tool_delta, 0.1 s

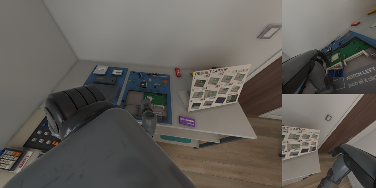R 555 231 109, 0 100 0, 74 0 68, 96, tips 17 -13 122, 29 106 123, 6 107 125, -18 107 121. L 41 620 323, -4 96 29, 11 30 -95, 19, tips 18 -22 107, 26 -71 109, 6 -44 75, -13 -40 67. Base. Head 48 55. Camera 661, 0 82 58, 100 0 0

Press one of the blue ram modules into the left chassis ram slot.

R500500500 L500500500500500500499t500500500i500501500m500500500r500500500 E500500
